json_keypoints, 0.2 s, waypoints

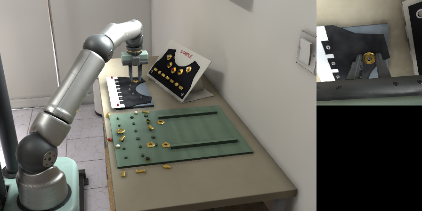R 406 548 29, 0 0 -100, 100 0 0, 26. Camera 213 -959 671, 17 87 -45, 98 -19 0
{"arm": {"points": [406.0, 548.6, 149.1, 383.2, 548.2, 29.0, 429.4, 548.2, 29.1]}}

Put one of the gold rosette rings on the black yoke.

{"arm": {"points": [406.7, 549.3, 148.1, 376.4, 549.1, 28.0, 437.5, 548.9, 28.1]}}
